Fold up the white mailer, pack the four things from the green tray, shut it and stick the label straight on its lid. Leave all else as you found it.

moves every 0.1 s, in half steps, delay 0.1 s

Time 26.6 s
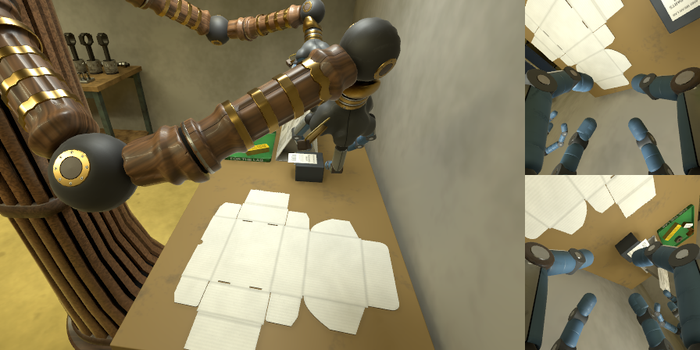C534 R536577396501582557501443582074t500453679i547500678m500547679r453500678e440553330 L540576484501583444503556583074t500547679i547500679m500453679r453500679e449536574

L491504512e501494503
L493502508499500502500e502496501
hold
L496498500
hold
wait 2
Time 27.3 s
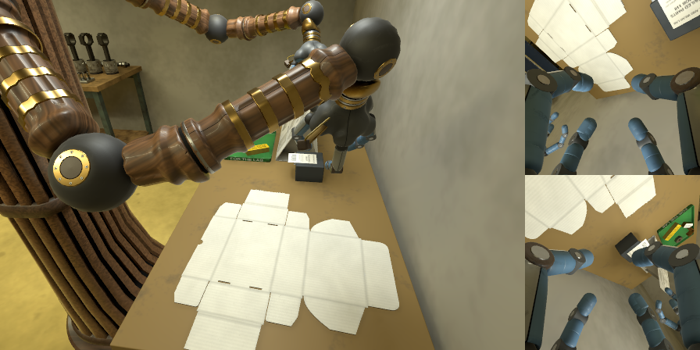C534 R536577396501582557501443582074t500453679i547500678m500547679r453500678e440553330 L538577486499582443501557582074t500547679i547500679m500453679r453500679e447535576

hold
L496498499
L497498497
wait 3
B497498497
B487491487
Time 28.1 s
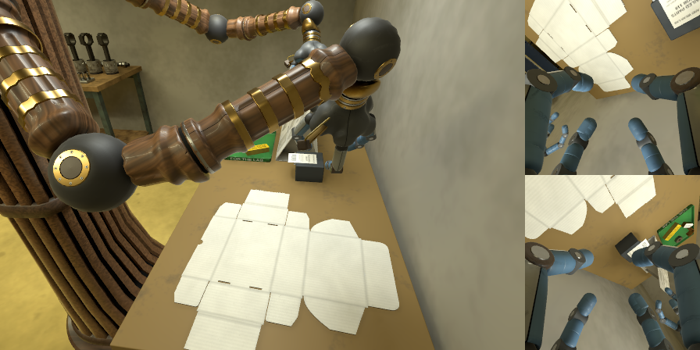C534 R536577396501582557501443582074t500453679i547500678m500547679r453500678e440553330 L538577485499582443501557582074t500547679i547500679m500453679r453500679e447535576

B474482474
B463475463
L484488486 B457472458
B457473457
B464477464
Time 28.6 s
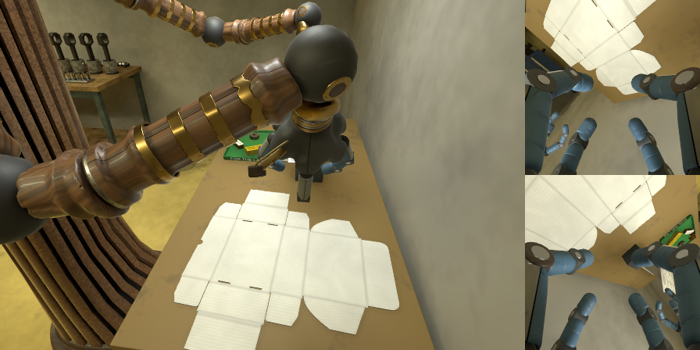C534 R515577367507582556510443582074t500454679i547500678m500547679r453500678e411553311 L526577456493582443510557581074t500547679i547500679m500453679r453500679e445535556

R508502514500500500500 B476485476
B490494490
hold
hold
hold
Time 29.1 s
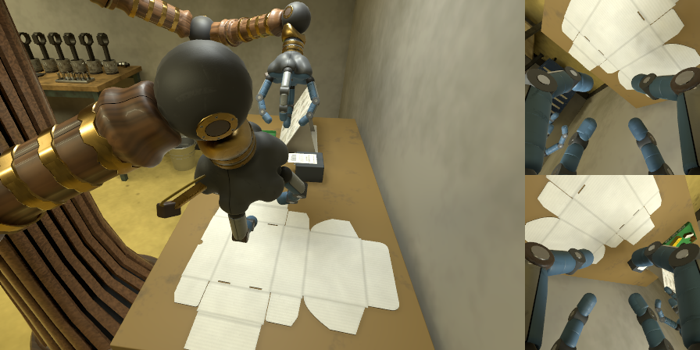C534 R496576349511582556516442580074t500454679i547500678m500547678r453500678e390553301 L514577436489582444516557581074t500547679i547500679m500453679r453500679e442535541

hold
hold
hold
hold
hold
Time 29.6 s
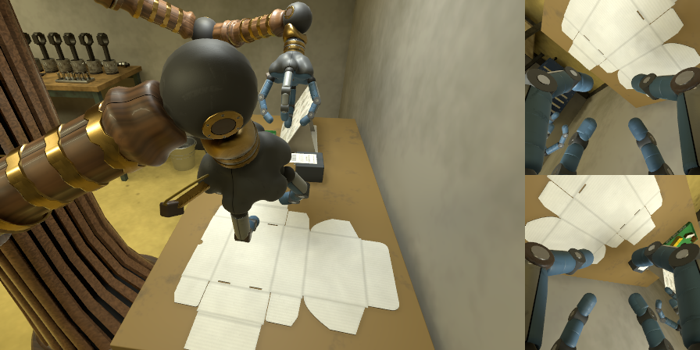C534 R496576348512582556516443580074t500453679i547500678m500547678r453500678e389553301 L514576436489582444516557580074t500547679i547500679m500453679r453500679e442535541

hold
hold
R494502500 L496502500
R494512500e506512502 L494510500e504514495
R496524500e508524501 L494522500e505526493
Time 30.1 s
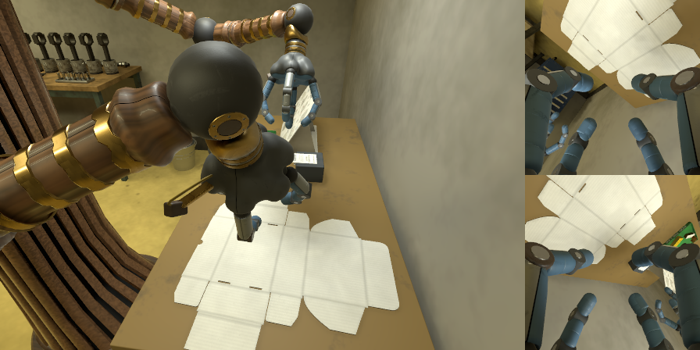C534 R497577348511582556516443580074t500453679i547500678m500547678r453500678e390553301 L515577436489582444516557580074t500547679i547500679m500453679r453500679e442535541

R498534499e508532501 L498534499e505536493
R500542500e506536502 L500544500e505540491
R499550502e505542504 L498552499e503546492
R497548501e505542504 L497548501e503546492
R496542500e506540502 L497540501e505542493
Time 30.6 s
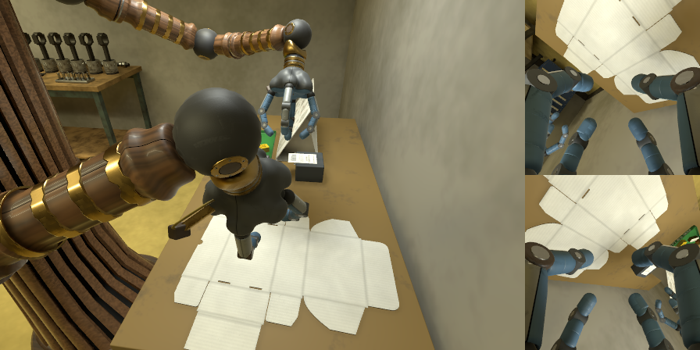C534 R497588348511582556516443580074t500453679i547500678m500547678r453500678e390563301 L515588436489582444516557580074t500547679i547500679m500453679r453500679e442546541

R496538500e506538500 L497538501e505540493
R497538501e506538500 L496540500e505540493
R498540499e508538503 L496540500e505540493
R498540499e506538502 L498540499e505540493
R497538501e506536500 L498538499e505538493
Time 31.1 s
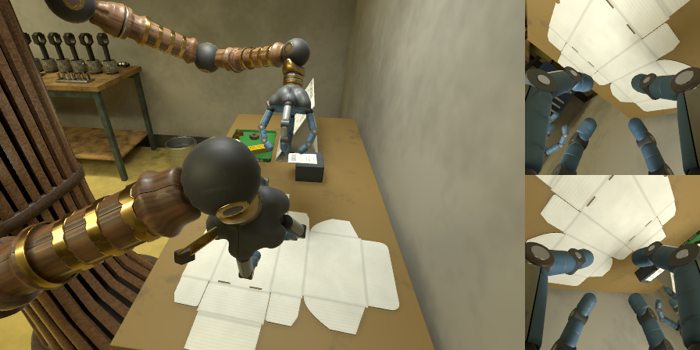C534 R497600348511582556516443580074t500453679i547500678m500547678r453500678e389575301 L514600436489582444516557580074t500547679i547500679m500453679r453500679e441557541

R497538501e506536500 L497538501e505538493
R498538499e506536502 L497538501e505538493
R498536499e506536502 L497534501e505538493
R497536501e506536502 L498536499e505538493
R497536501e506536500 L498538499e505538493
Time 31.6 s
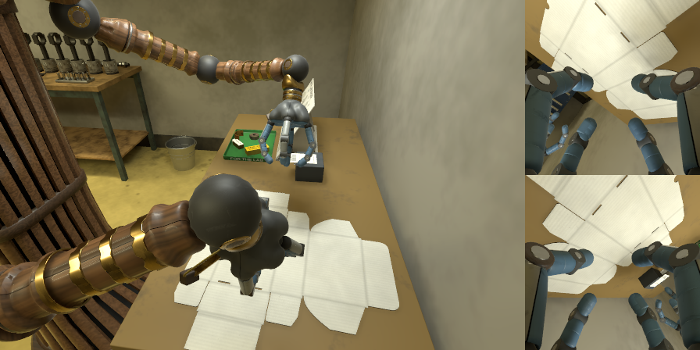C534 R497611348511582556516443580074t500453679i547500678m500547678r453500678e390586301 L514611436489582444516557580074t500547679i547500679m500453679r453500679e441568541

R497538501e506536500 L497538501e505538493
R498538499e506536502 L497536501e504538495
R498536499e506536502 L498536499e504538495
R497534501e506536500 L498534499e507536494
R497526501e507532498 L497528501e508534496
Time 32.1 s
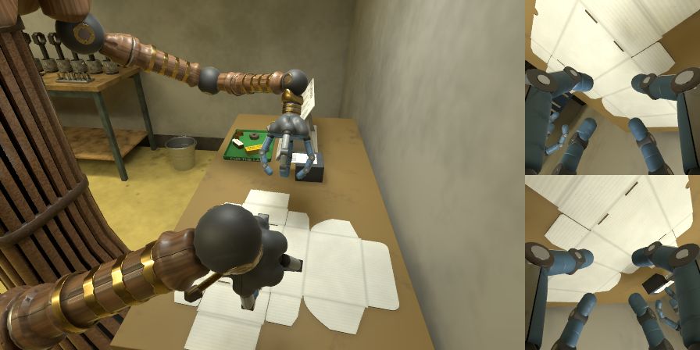C534 R497623348511582556516443580074t500453679i547500678m500547678r453500678e390599301 L515623436489582444516557580074t500547679i547500679m500453679r453500679e442581541

R497516501e507522498 L497516501e506522496
hold
hold
hold
R498502499
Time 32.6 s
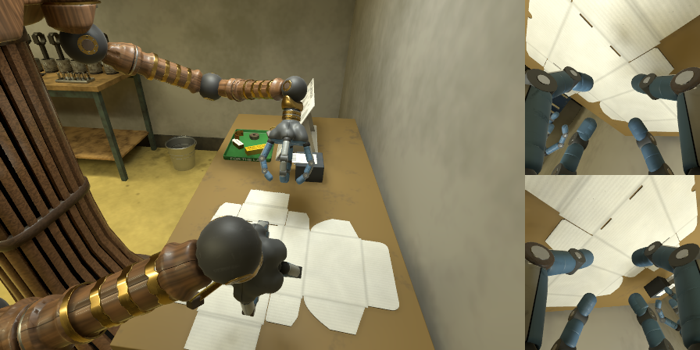C534 R497626348511582556516443580074t500453679i547500678m500547678r453500678e390602301 L515626436489582444516557580074t500547679i547500679m500453679r453500679e442584541

hold
R501504498500504500500 L500506500500496500500
R515526488497530501500 L517528500503472499500
R534552478495556502500 L539552499504444500500
R541564475497566501500 L547562500503432499500
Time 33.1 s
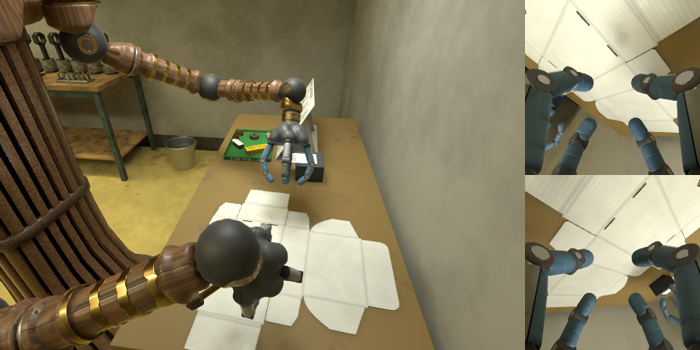C534 R499628347516582554524443579074t500454679i547500678m500547678r453500678e388604302 L517629436494583444509556582074t500547679i547500679m500453679r453500679e441586542

R542566473499570497500 L549564499501430498500e474542495
R542566473501570496500 L548566498499432497500
R539560474502566494500 L543560499495436496500
R523538485501542496500 L526536499495458496500
R506512496
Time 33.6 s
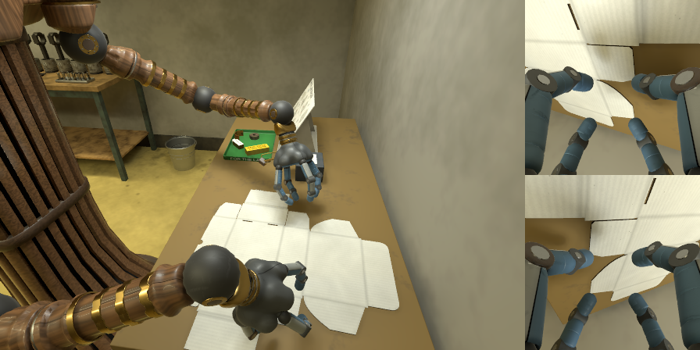C534 R512646339545582535566443549074t500454679i547500678m500547678r453500678e380618311 L531646436528582451459557572074t500547679i547500679m500453679r453500679e433599539

hold
hold
hold
hold
R498498499 L498500499
R497498497
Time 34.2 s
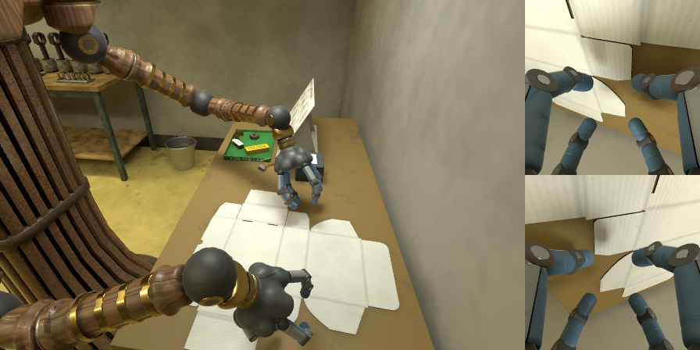C534 R513648338548582532568443545074t500453679i547500678m500547678r453500678e379620313 L532648436532582452455558568074t500547679i547500679m500453679r453500679e432601539

hold
hold
hold
R501526509e500502504 L499528491
R502550518e498508512 L497550484
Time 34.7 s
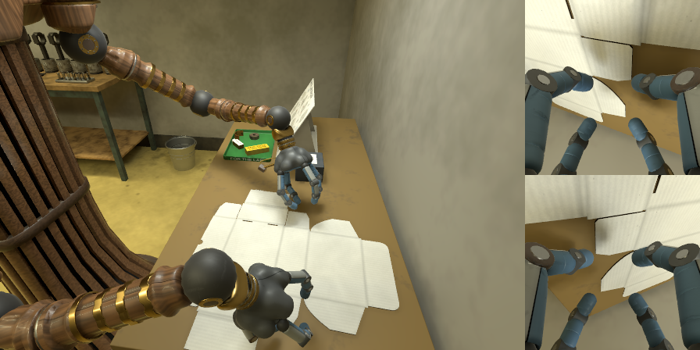C534 R513648338548582532568442545074t500454679i547500678m500547678r453500678e379620313 L533648436532582452455558568074t500547679i547500679m500453679r453500679e432601539

R502538518 L494538481
R501510513 L493510485
R502502518t500497501 L494504483t500504501
R503502520t500496501 L494504487
R505502534 L498502506t500505502
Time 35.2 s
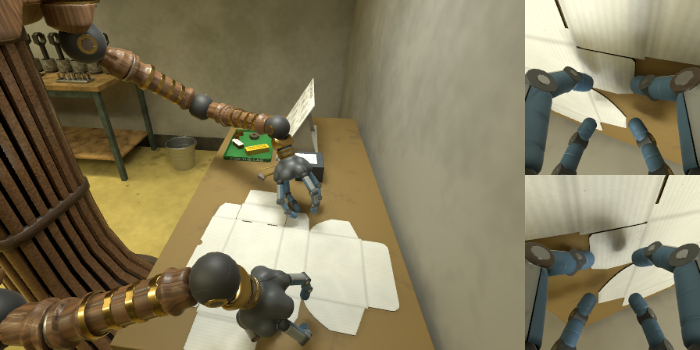C534 R514654342548582531568443545072t500455678i547500678m500547678r453500678e378621315 L532655432532582453455557569072t500544678i547500679m500453679r453500679e431603535

R507500545t500497501 L502500524t500505502
R502498529 L505496532497500501500
R498496499t500500501 L505494527t500504502e500492513
R496494488t500500501 L502494518
R496494492 Lt500504501
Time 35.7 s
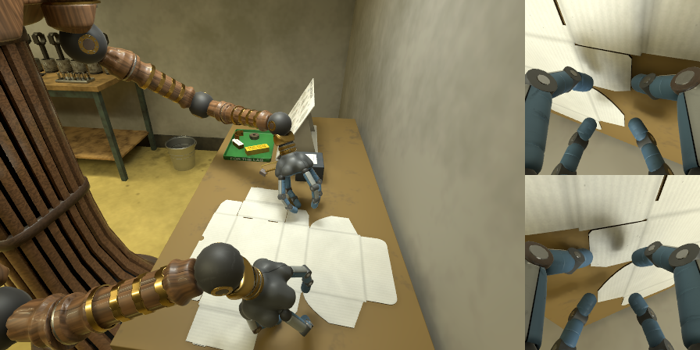C534 R514654345547582531569443546075t500452679i547500678m500547678r453500678e380621316 L533654439531582452455557569074t500547679i547500679m500453679r453500679e431602538

Rt500501500 L496498500
hold
hold
Lt500501501
R496488494 L488488493504500501500t500501500
R489468483 L470472483511500506500
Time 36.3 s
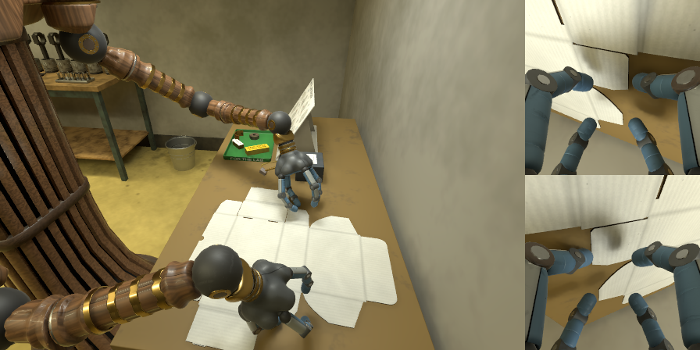C534 R514653345548582532568443545075t500453679i547500678m500547678r453500678e379621316 L533653439531582452455557569076t500548680i547500679m500453679r453500679e430602539

R488464481 L443472464520500514500t500499500
R493478489 L412492444531500520500t500498500
L395510433538500525500e563462440
L391516432542500526500t500499499e566462420
L391516432542500526500e562468401
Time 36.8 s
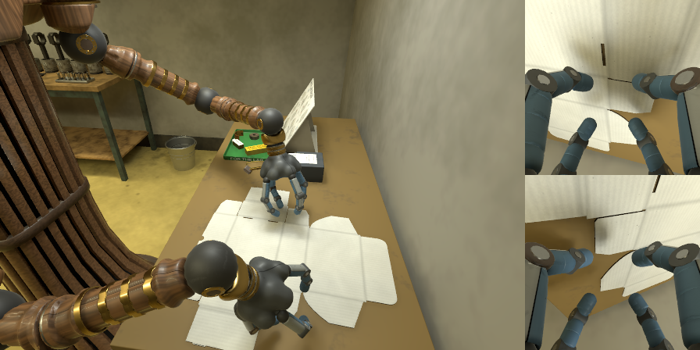C534 R513648342548582532568443545075t500453679i547500678m500547678r453500678e379620314 L515651428519594471448534578075t500547680i547500679m500453679r453500679e440595532

L389518431540500525500e556474389
L413514446531502520500
L458504476515502512500
L489498496505500504500
L497498503
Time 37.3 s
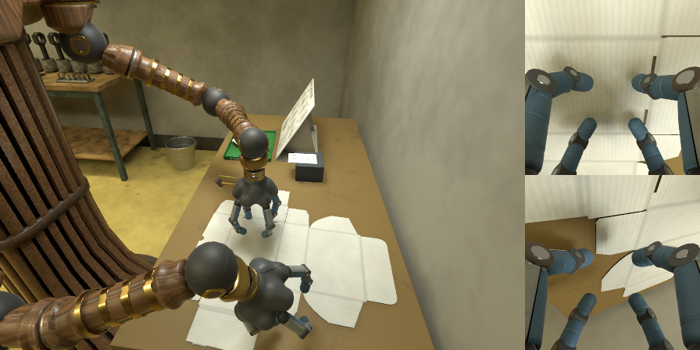C534 R513648341548582532568442545075t500453679i547500678m500547678r453500678e379620314 L492656414501600500445500584074t500547679i547500679m500453679r453500679e451590511

hold
hold
R499520508 L498518499
R501536515 L498536499
R501526513 L498536499
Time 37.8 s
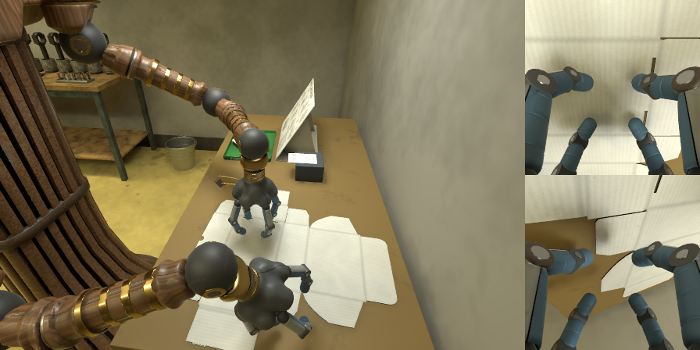C534 R513650342548582532568443545075t500453679i547500678m500547678r453500678e379621314 L492657415500600500445500584074t500547679i547500679m500453679r453500679e451591511

R500506504 L499524502
L499532504
R499502502 L499540504
R502508501 Lt500499500i497499500m500503500r503499500
R503514503 L499540504t500495499i492499498m500508498r508499498
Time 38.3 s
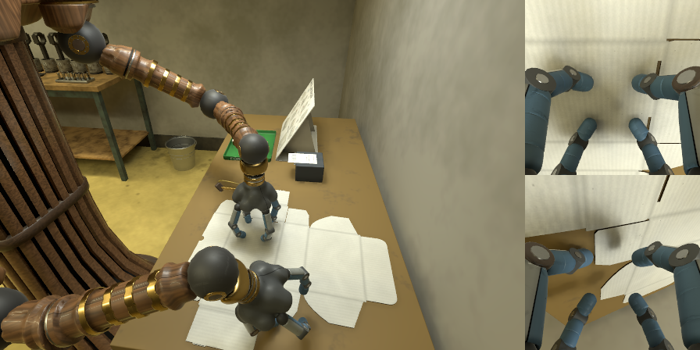C534 R513653344548582532568442545075t500453679i547500678m500547678r453500678e379622316 L492660414500600500445500583074t500547678i547501678m500454678r453500678e450592510

R503512510 Lt500491498i486499496m500515496r514499496
R505506517t500498500 Lt500487496i481499494m500520494r520500494
R507504522e506498502 L499536502498500499500t500487497i485500495
R505502521t500495501e504498501 Lt500491499i494500499m500506499r506500498
R503492516504500495500e495504502 Lt500495501i503500502m500496502r496500502
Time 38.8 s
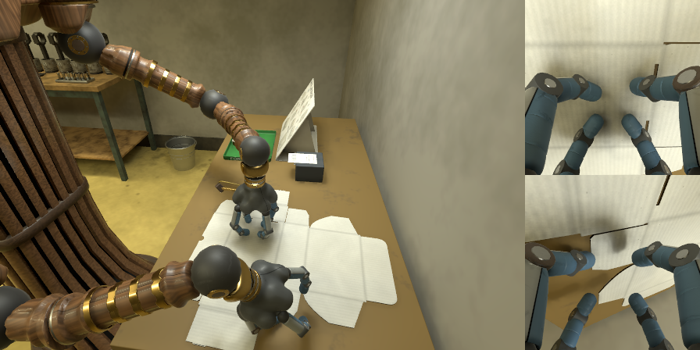C534 R514655346548582531568443545071t500456678i547500678m500547678r453500678e379622317 L491661415498600503445496583052t500542675i530500672m500471673r471500673e451592509

R499484515507500492500t500496502 Lt500498502i509500504m500490504r491500504
R495476513508500490500t500499501 Lt500499503i510500504m500488505r490500504
R495470513509500488500t500502500 L501530496t500500502i511500504m500487505r489500504
R496470516510502489500t500505499 Lt500500502i511500504m500488505r489499504
R499470521510502489500t500507499 Lt500500502i510500504m500488505r490499504
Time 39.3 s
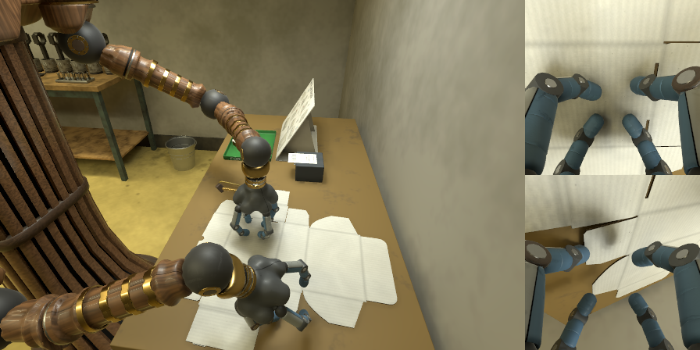C534 R513650347553578534564437544080t500447680i547500678m500547678r453500678e376624317 L491661415498600504445496583056t500544676i533500674m500469673r467501674e451591508

R501470526510500489500t500508498 Lt500500502i510500504m500488505r490499504
R501474526510500491500t500509498 Lt500500502
R500494506506500500500t500509498 Li509499503m500488504r491499503
R500514483499500508500 Lt500501501i509499503
R500532470495502513500 Lt500501502i509500503
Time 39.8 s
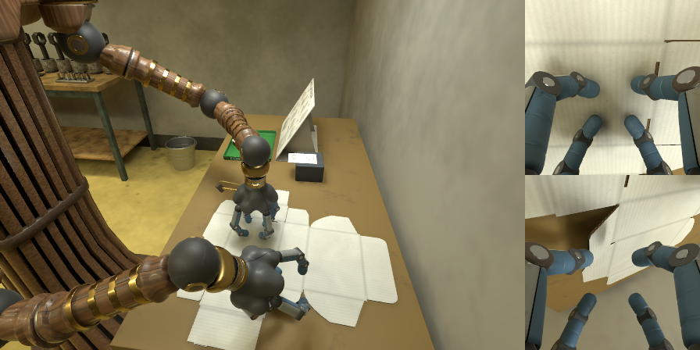C534 R513643348558573537560431541073t500454678i547500678m500547678r453500678e374625318 L492660415498600503445497583060t500545677i536500675m500465675r463500676e451592508

R500544472493502514500t500498500 Lr491500503
R503546492493500512500t500496501
R505540510494500511500
R507524522495500507500e515492499
R507506526 Lr493500503
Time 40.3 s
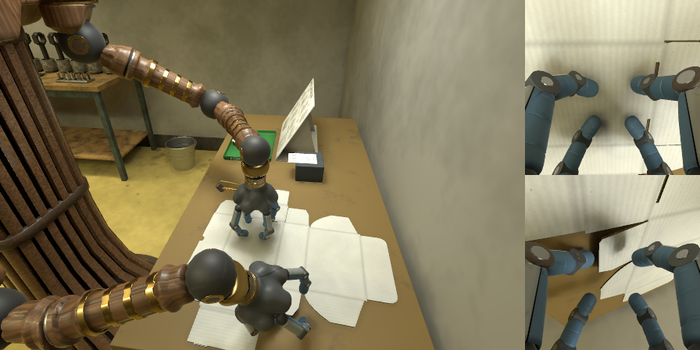C534 R513654345549581533568441544073t500454679i547500678m500547678r453500678e378623317 L492660415498600502445497583061t500545677i538500675m500464675r462500676e451592509

R504496523501500498500t500497501 Li507500503
R502484518505500493500t500496501
R498468512509500486500t500497501
R495456513511500481500
R497450520511500481500
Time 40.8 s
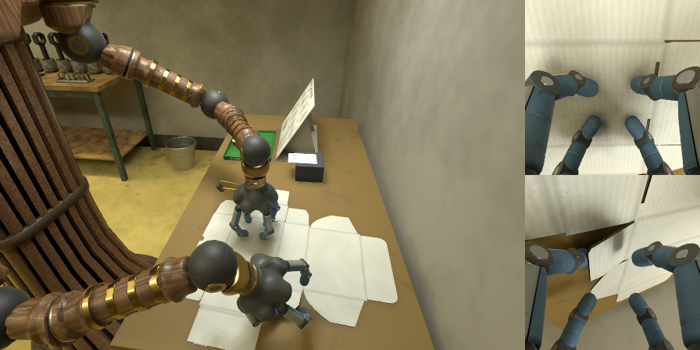C534 R514650350553577535564436542076t500452679i547500678m500547678r453500678e375625319 L492660415498600503445497583062t500545677i538501675m500464675r462500676e451592508

R502450529510500485500t500501500
R508460541
R512470554503500499500t500503499
R514482559
R514496561t500503499e521494508
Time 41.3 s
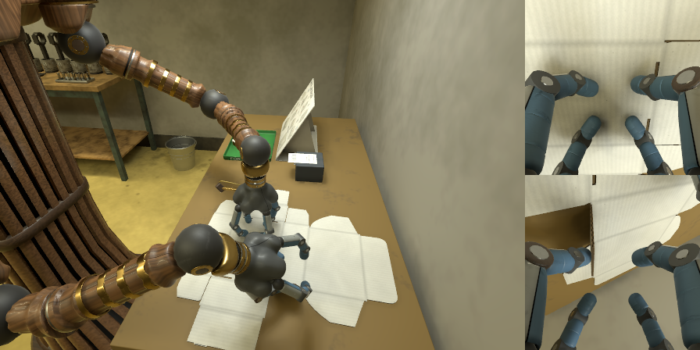C534 R515639359560570540558428538076t500451680i547500678m500547678r453500678e376626321 L492660415499600502445497583062t500545677i538500676m500463675r462500676e451592508

R515512557496500505500
R515526552492500510500
R515538546490500515500
R514546537489500517500
R512548526491500514500
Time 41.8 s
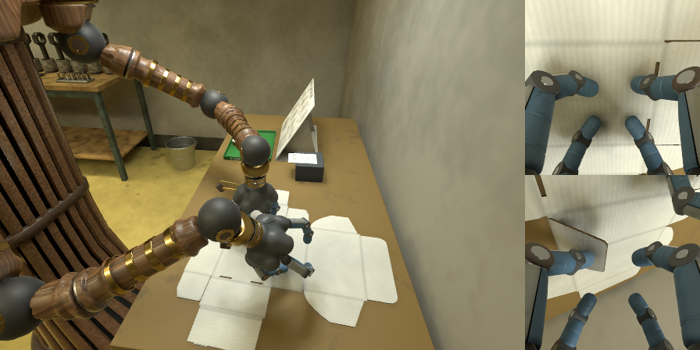C534 R518643373554576536563435542072t500455678i547500678m500547678r453500678e385623324 L492660415499600502445497583062t500545677i538500676m500463675r462500676e451592508

R507546515494500511500
R502530507
R499510502499500502500t500498500
Rt500496501
Rt500495502
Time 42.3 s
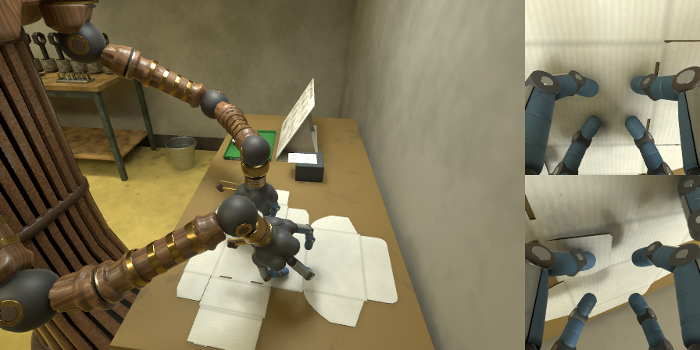C534 R520652377548582532568442545070t500457677i547500678m500547678r453500678e390621326 L492660415499600502445497583062t500545677i538500676m500463675r461500676e451592508

R500496500t500494502
R502466501t500493502
R500434500t500494502
R498418499e523472479
R489426496t500501500e515476478
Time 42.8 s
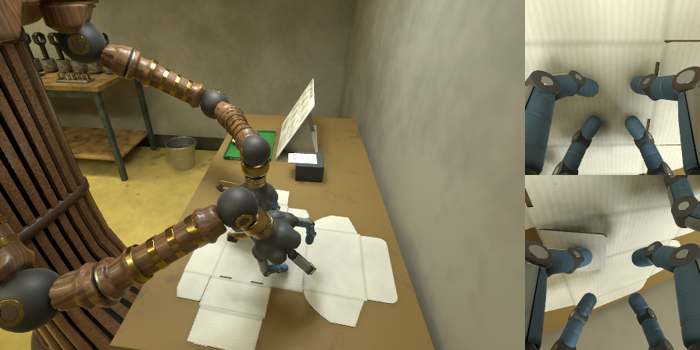C534 R520645377548582532568442545076t500451679i547500678m500547678r453500678e392619324 L492660415498600502445497583062t500545677i538500676m500463675r462500676e451592508

R454462481t500503499e474508484
R414500468e428544493
R391520462500500500500e401562504
R386526458t500501500
R389528461
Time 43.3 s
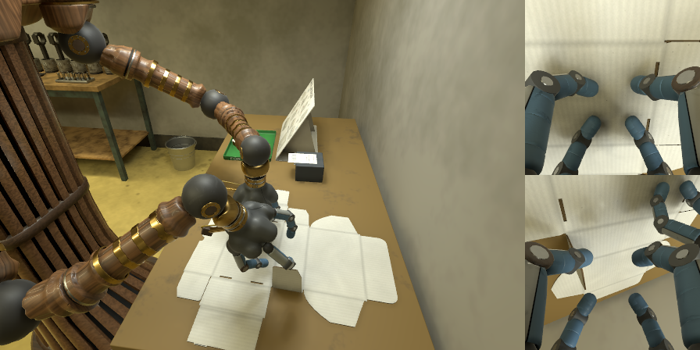C534 R503637371549581531568442545075t500453679i547500678m500547678r453500678e379625321 L492660415499600502445497583062t500545677i538500676m500463675r462500676e451592508

R394528463
R400528465
R407526468
R415522471e434534576
R424520474
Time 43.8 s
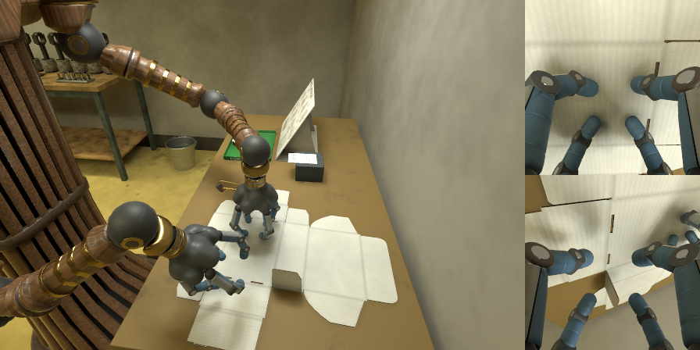C534 R475643360549581532568441545074t500453679i547500678m500547678r453500678e352640337 L492660415499600502445497583062t500545677i538500676m500463675r461500676e451592508

R434518478
R437516479
R452512484
R479508494
hold
